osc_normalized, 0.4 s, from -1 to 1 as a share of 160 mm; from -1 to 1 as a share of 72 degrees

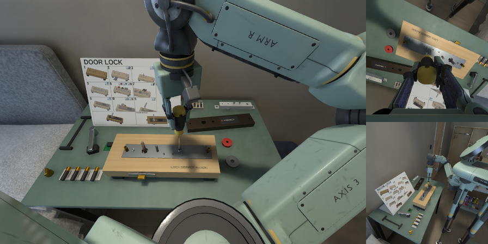R 472 140 257, 0 0 -100, -68 73 0, 31. Base. Head 22 48. Camera 229 29 537, 62 25 -74, 37 -93 0

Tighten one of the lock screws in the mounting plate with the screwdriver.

[-0.006, 0.003, 0.000, 0.000, -0.005, -0.622, 0.98, 0.000, 0.000, 0.000, 0.000, 0.000]
